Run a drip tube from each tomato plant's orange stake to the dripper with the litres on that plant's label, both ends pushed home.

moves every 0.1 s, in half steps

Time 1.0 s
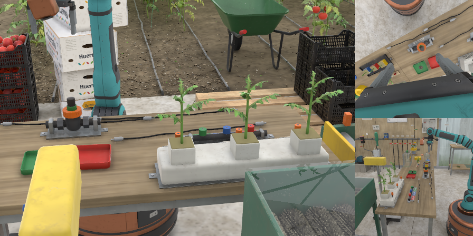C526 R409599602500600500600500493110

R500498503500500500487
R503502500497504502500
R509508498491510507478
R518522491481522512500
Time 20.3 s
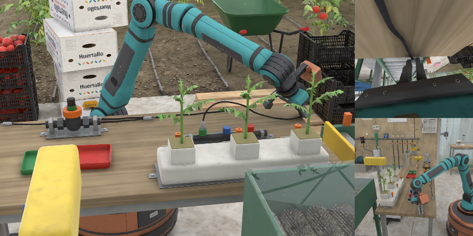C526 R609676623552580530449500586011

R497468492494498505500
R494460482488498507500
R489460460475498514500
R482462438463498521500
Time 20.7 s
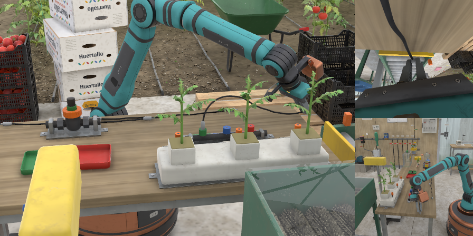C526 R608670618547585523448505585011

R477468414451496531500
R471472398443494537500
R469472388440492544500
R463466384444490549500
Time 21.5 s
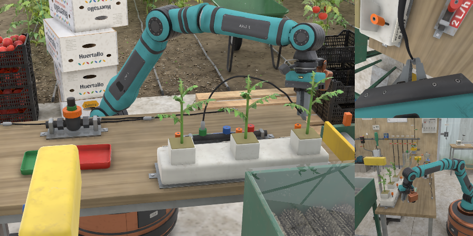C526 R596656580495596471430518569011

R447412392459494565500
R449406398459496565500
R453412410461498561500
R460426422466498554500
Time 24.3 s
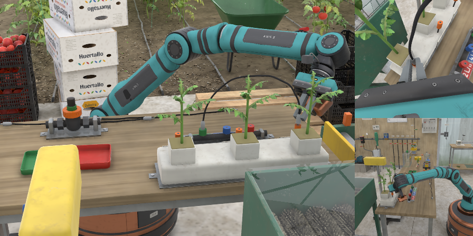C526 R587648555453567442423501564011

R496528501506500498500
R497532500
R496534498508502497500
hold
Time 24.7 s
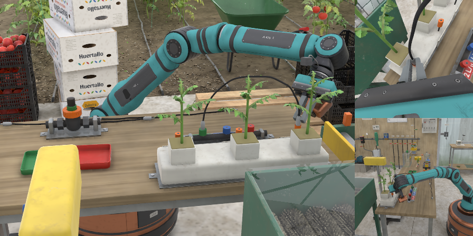C526 R587649555454567442423501563011

hold
R497522500506502501500
R497512500504502502500
R497502502502502503500
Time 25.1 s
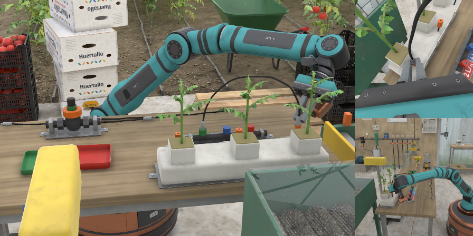C526 R587649555453567443423500564011

R497494502501500502500
R497492502
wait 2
R497494502498500501512
hold
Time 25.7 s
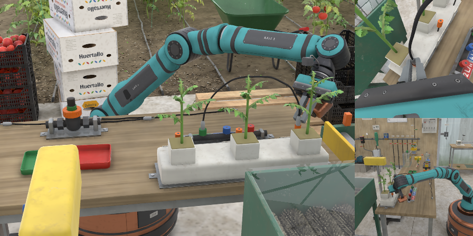C526 R587649555453567443423500564020

R501492507
R507488512499500498500
R512482521501500494500
R512480531502500486500
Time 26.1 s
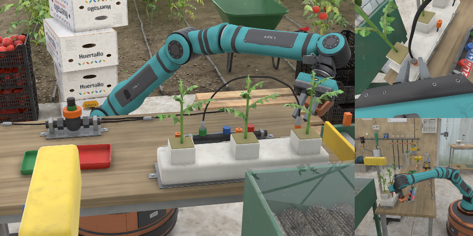C526 R588648556453567443423500564023

R506490541507498469500
R497506545511498449503
R480524546517498431500
R464538548519500420500
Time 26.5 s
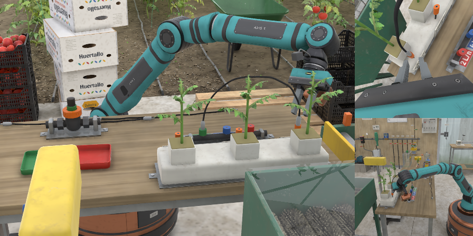C526 R588648563472579446425516564026

R442542550520502421500
R423536554519506430500
R401528559515508445500
R384520560512512457500
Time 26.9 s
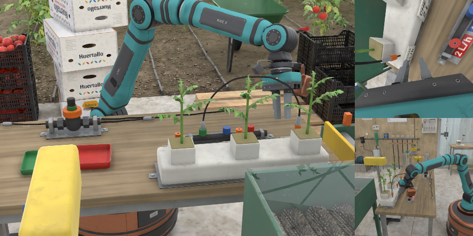C526 R577655571506589456438538568026

R374514563511514469500
R369512559512514473500
R368512562512514476500
R367512560510514477500
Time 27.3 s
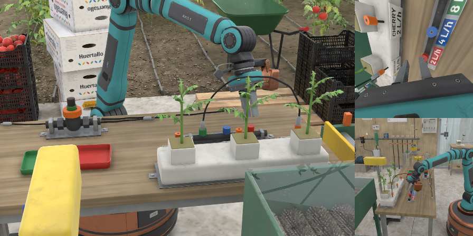C526 R555658581519590460451543576026

R367510560510514477500
R369510559510514477500
R369508559514514476500
R369506559519514475500
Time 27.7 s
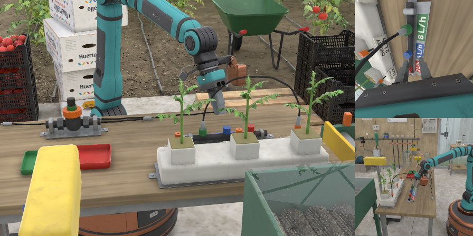C526 R532661591528589464464545582026

R369504559525512470500
R369500559533512467500
R369496559537510463500
R370492558541508461500
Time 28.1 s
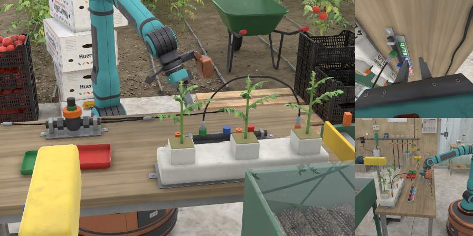C526 R510661601543587477478535591026

R371490559545508460500
R373490558546506462500
R382496554544506466500
R396504545538504471500
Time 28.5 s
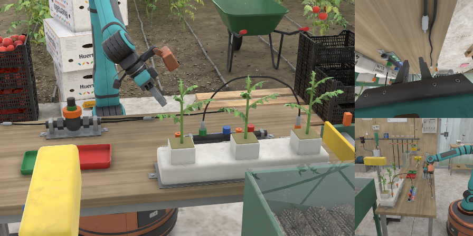C526 R488660610562578497488514598026

R422516533530502480500
R446526525522502486500
R471528515
R486524508
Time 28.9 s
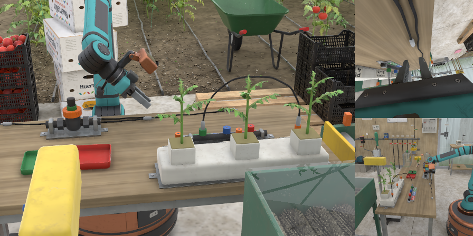C526 R477664615570571506491501600026

R497514502
hold
hold
hold
hold
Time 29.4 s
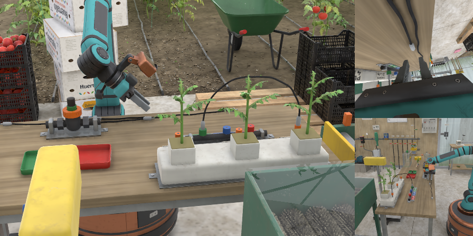C526 R476666615570571507490500600026

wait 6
R501504502502500499500
R500510500500500497500
R500520500
R498528501
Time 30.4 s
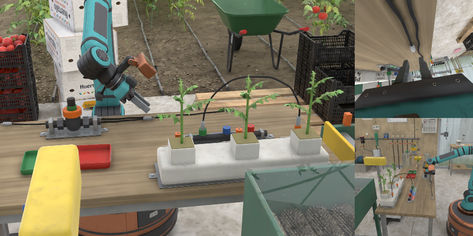C526 R477668615571570507490500600026

R498530501
R500528500
R499522498
R500518497
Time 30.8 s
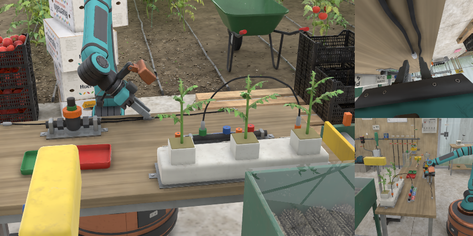C526 R476673615571570507490500600026

R500514497
R499510496
R499506496
R500504497
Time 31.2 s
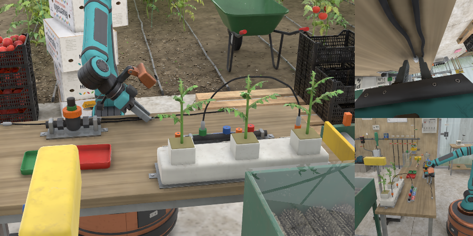C526 R476675614571570507490500600026

R500504500
hold
hold
hold
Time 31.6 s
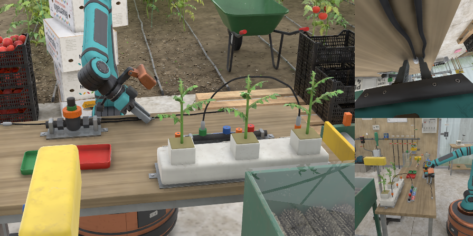C526 R477676613571570507490500600026

R500498500500500500474
hold
hold
hold
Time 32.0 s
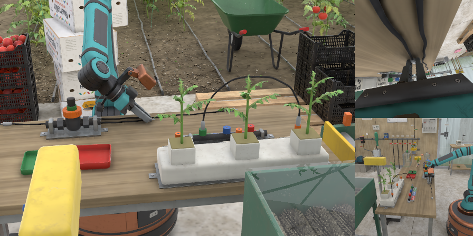C526 R477676613571570507490500600011

R500498503
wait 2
R500490503
R501482502
R510470503498498504500
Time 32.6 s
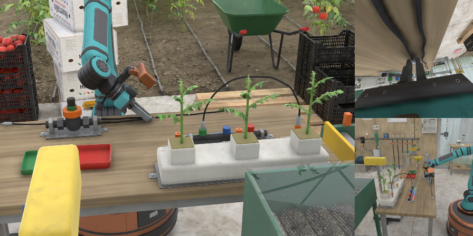C526 R477675613571570507490500600011

R521464504495498509500
R545462508488494517500
R566466510482492526500
R591474513479488534500
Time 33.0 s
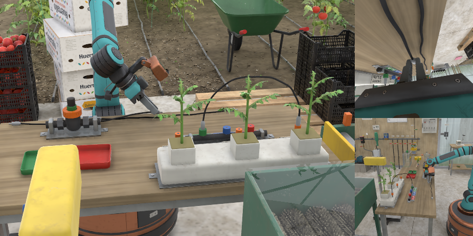C526 R485669614562578504486506599011

R607482513475486540500
R615486514473484544500
R618486512473484546500
R619488504473482546500
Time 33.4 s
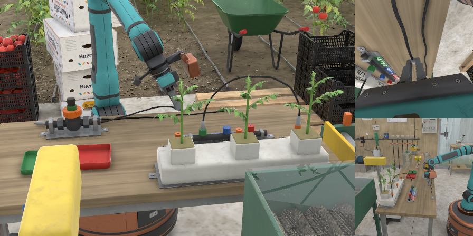C526 R504667616538592496474515595011

R616488493472482549500
R615488479471482548500
R613486466471484548500
R608484454472486549500
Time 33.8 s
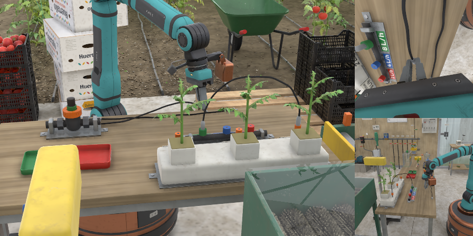C526 R525665612511598482459521589011

R604480445473488554500
R598472437476492557500
R591462432481496560500
R582450426485504565500
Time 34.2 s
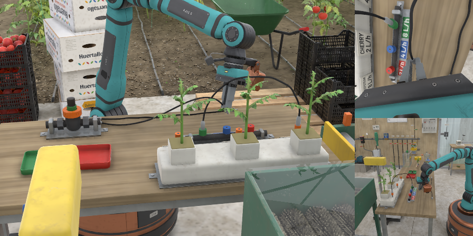C526 R542661601480593470449516584011

R575444424486508567500
R565448427488510563500
R555460437490510556500
R539478452492508545500
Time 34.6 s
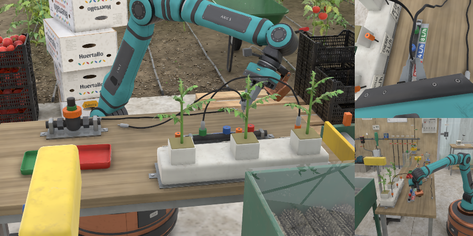C526 R554653589447578466450503586011

R525494468493506531500
R512504483496504518500
R502508493
R497508500
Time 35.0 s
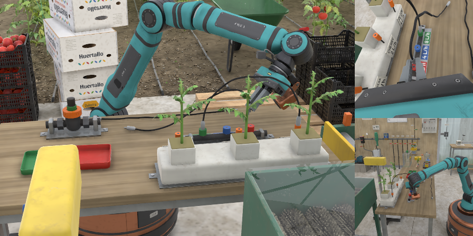C526 R556654586438571465451500587011

hold
hold
hold
hold
hold
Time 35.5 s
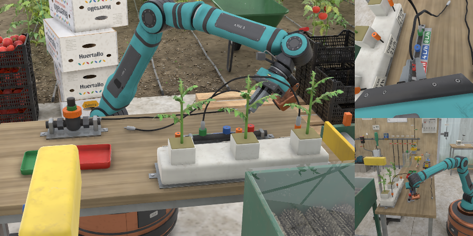C526 R556655586438571466451500587011

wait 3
R497496502
hold
hold
R502502499
R505508496
R508516494
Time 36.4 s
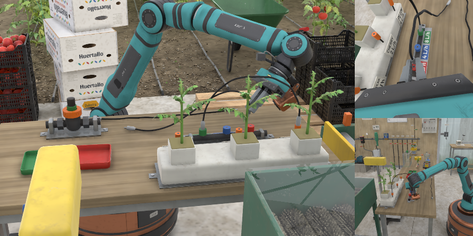C526 R556655585438571466451500587011

R508520494
R505520496
R503520498
R500516500
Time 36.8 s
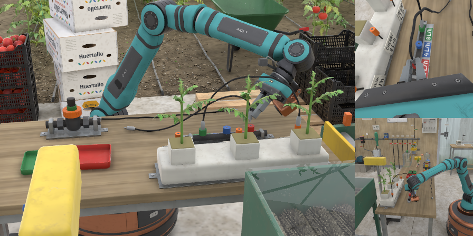C526 R558659584438571466451500587011

R501514502
R500514503
R498514501
R497516502502498499500
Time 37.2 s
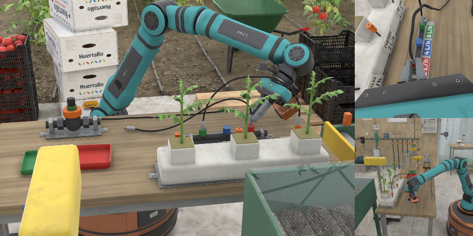C526 R558662584438571465451500587011

R496520501503500498500
R494524502502500496500
R496530501504500495500
R493534501
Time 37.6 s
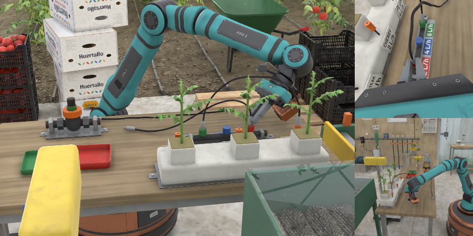C526 R558664584440571465451501587011

R494538499506500495500
hold
R494528499505502496500
R496520501503502498500
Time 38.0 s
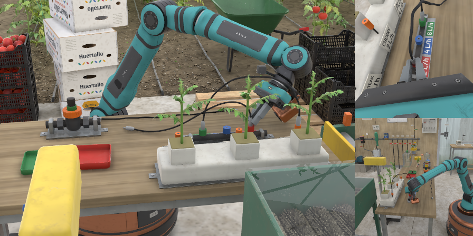C526 R558665584440572465450501587011

R496510501503502500500
R496500501501500502500
R497492502500500503500
R497490502
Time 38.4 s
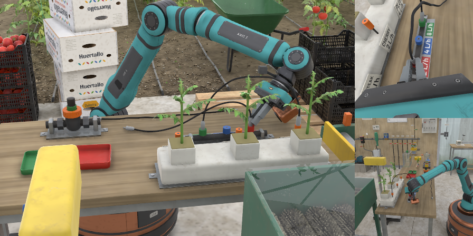C526 R558665584438571466451500587010

hold
hold
R497492502498500501512
R497494502
R501490504
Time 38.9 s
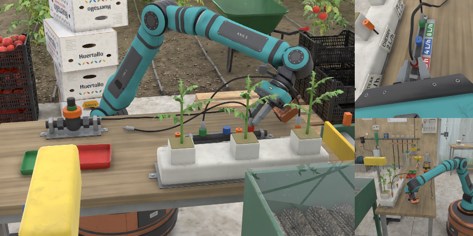C526 R558664584438571465451500587022

R511488507
R520478512498504497500
R526470518493508491500
R527468522482520481500
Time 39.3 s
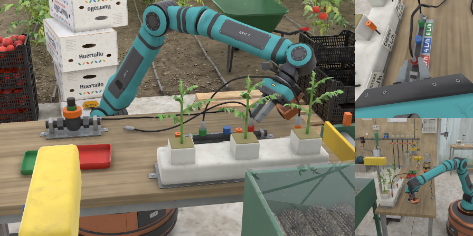C526 R561662585439571465453502588022

R526470520474532470509
R520478520464546457500
R515486516458558446500
R511490517455568439500
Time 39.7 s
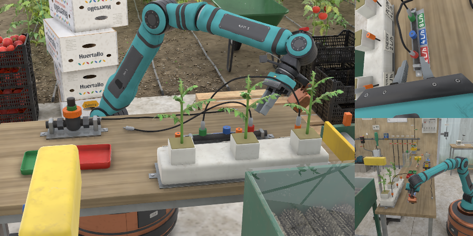C526 R565658589447577465478527594031

R509492515455574436500
R505494516460578435500
R499494518464580437500
R477494523469582441500
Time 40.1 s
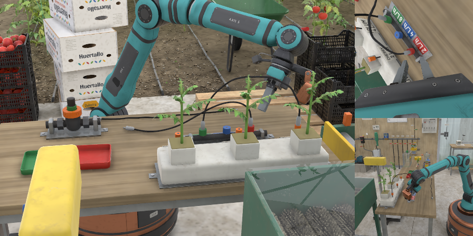C526 R566658591462586465535548581031

R454496528475584446500
R420496537480586452500
R393496542485588458500
R374496547489588463500
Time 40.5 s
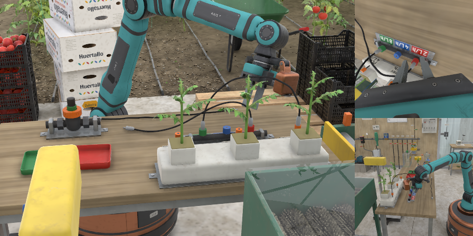C526 R555658596473591470581539544031

R366498549493590468500
R364498550495590471500
R364498550495592474500
R364498550494592476500
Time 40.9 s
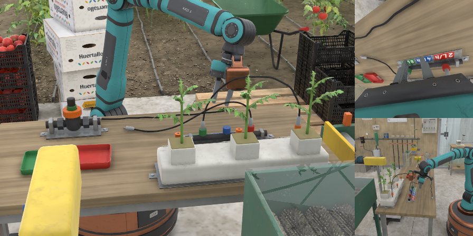C526 R532658604477595480597522493031

R363498548495592481500
R364498537497592487500
R367498525496594495500
R370500505496594508500
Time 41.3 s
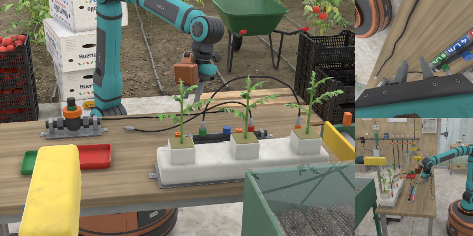C526 R509658611478597490580512442031

R372502488496594521500
R373502470492592532500
R374502461489590541500
R374500456484588545500
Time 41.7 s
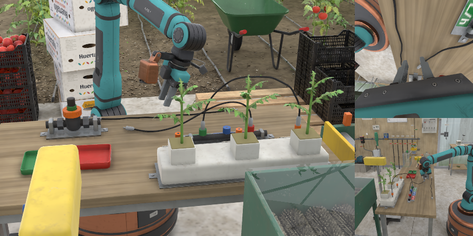C526 R487659607462593503535517408031

R379502455481584548500
R388506457478576547500
R405514462479562544500
R430522471481546535500
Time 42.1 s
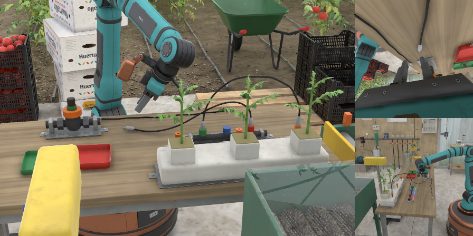C526 R468660600443581515486508401031

R452528481488530524500
R473526491
R488522497498506507500
hold
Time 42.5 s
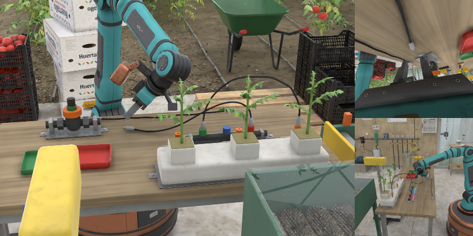C526 R462666597437575519472500404031

R498504501
hold
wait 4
R498504501
R498514501
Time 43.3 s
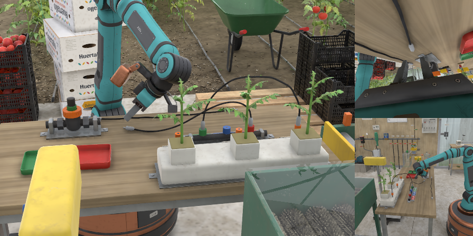C526 R462667597437575519472500404031

R500528500
R500538500
R501540502
R500536503
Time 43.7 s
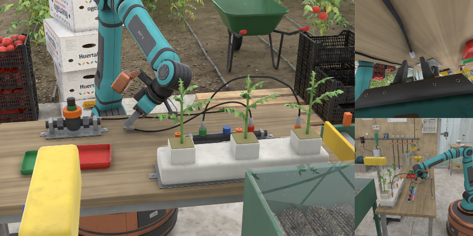C526 R462672597437575519472500404031

R500526503501500502500
R498514501
R498506501
hold
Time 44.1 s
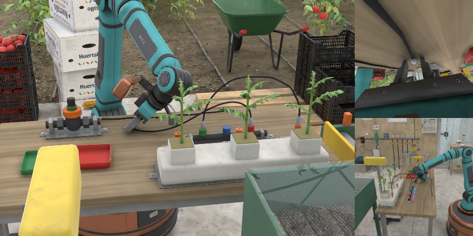C526 R462676597436575519472501404031

R498498501499500498468
R498498501
hold
hold
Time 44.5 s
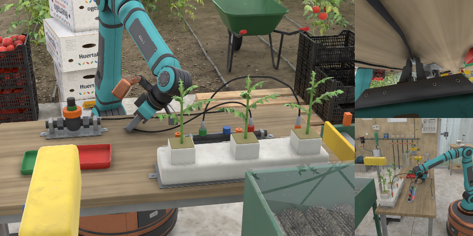C526 R462676597437575519472500404011

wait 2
R498490501
R500482503
R506470498496498495500
R515464491493498488500
